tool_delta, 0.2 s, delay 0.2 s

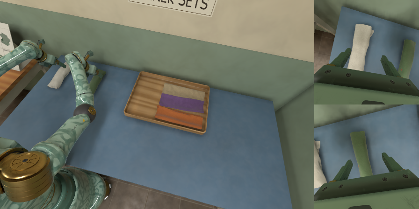R -359 762 687, 10 91 40, 98 -1 -22, 88. L -603 756 753, 11 90 42, 98 -2 -22, 89. Base. Camera 874, 4 85 53, 100 -5 0

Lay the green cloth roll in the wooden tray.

R490476531500500500500 L491479532500500500500 B500500500
